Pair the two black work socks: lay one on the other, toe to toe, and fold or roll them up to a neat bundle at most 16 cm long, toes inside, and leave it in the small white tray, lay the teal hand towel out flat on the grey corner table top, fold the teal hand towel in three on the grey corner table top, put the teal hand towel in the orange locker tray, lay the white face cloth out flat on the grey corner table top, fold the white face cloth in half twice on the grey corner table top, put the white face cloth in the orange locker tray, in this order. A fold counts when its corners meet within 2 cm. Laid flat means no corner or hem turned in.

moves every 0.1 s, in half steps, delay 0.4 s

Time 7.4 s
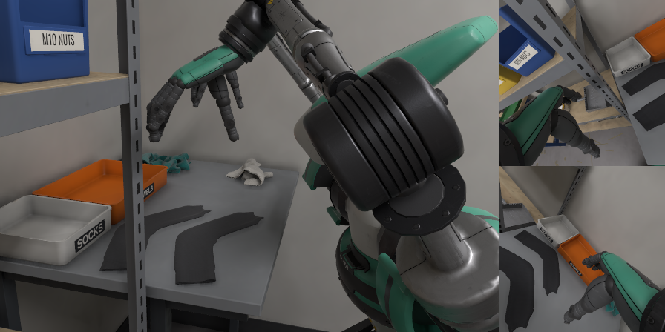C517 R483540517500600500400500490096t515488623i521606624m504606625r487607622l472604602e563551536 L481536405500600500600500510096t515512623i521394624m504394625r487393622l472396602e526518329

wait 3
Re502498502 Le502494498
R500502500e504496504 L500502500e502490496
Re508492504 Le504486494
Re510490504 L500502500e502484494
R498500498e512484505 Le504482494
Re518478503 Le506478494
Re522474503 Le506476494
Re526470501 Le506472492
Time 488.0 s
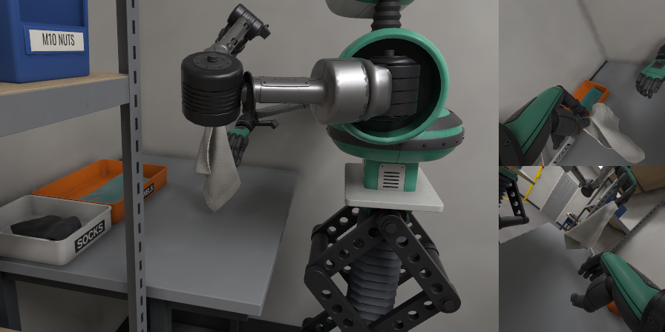C517 R494595574484588456471453417040t515519624i521574625m504574625r487575622l472577609e581539599 L478535513495599516578514439000t516463625i522448626m506449626r488453622l473451609e486519410

hold
R514494509504506498500 L489496522498516502500
R525488519506512496500 L476492545498532502500e497494522
R533486526508514496500 L471490559498542502500
R533486526508514496500 L471490559498542504500
R533488526510514496500 L471494557500542504500
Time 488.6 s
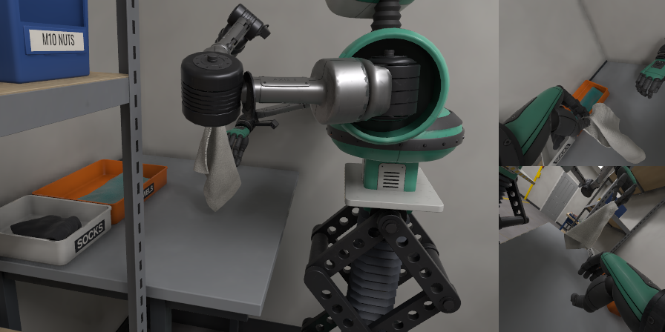C517 R494595574484588456471453417040t515519624i521574625m504574625r487575622l472577609e582538599 L478535513495599515578513438000t516463625i522448626m506449626r488453622l473451609e486519410

R531486525508514496500 L469496557500542504500
R531486525506516496500 L467498563500542504500
R533486526506520496500 L465500572500540504500
R533486526506522496500 L464504576500540504500t503461479
R533486526506520496500e528446493 L464508578500542504500i496525488
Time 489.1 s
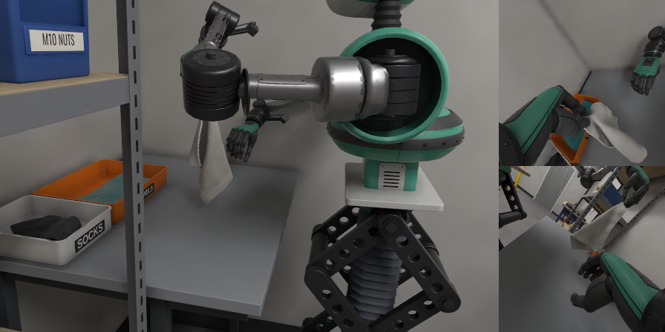C517 R502592580482592464460460417040t515519624i521574625m504574625r487575622l472577609e591527601 L471533526498599514554513417000t517463625i522448626m506449626r488453622l473451609e485518418

R531486523504520496500e537462490 L462508576502542506500
R529488521504520496500e539474488 L467508573502538506500e529476599
R519492515e524484491 L480506547502526504500e525478565
Re512498497
R502500500500500500500
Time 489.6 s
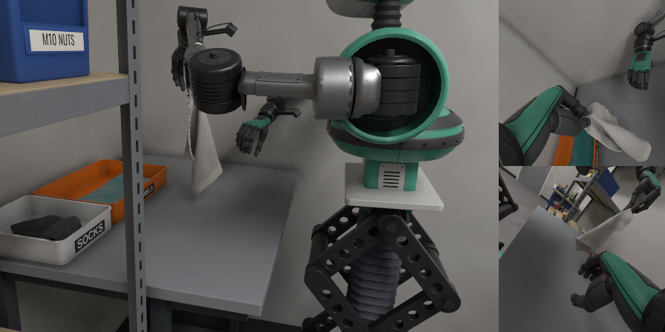C517 R510589587480594474444467424040t515519624i521574625m504574625r487575622l472577609e600509600 L461534546500599513518513402000t518463625i522448626m506450625r488453622l473451609e488518442

L498498498
hold
hold
R500498500
hold
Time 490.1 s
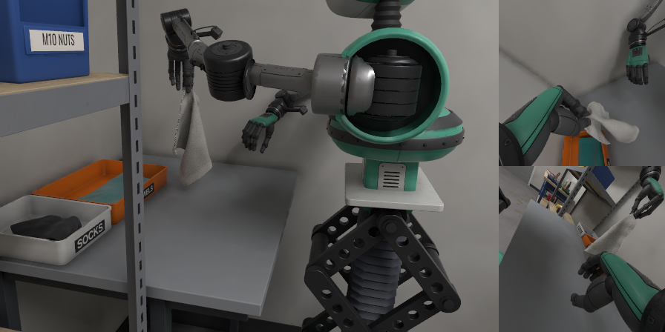C517 R514588590479595476437469429040t515519624i521574625m504574625r487575622l472577609e603508599 L458535554500599514503514401000t518463625i522448626m506450625r488453622l473451609e491515451

hold
hold
hold
hold
hold
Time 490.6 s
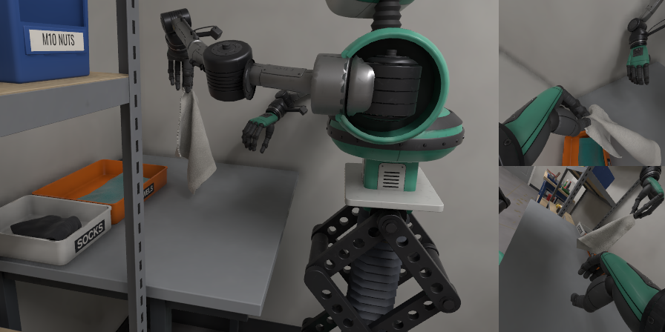C517 R514588590479595476438469428040t515519624i521574625m504574625r487575622l472577609e603508599 L458535554500599514503514401000t518463625i522448626m506450625r488453622l473451609e491515451

hold
hold
hold
hold
hold
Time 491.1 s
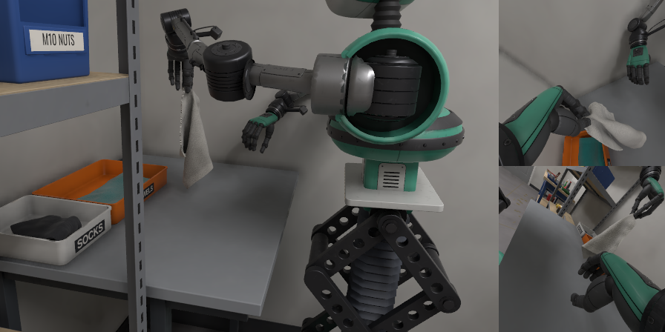C517 R514588590479595476438469428040t515519624i521574625m504574625r487575622l472577609e603508599 L458535554500599514503514401000t518463625i522448626m506450625r488453622l473451609e491515451

hold
hold
hold
hold
hold
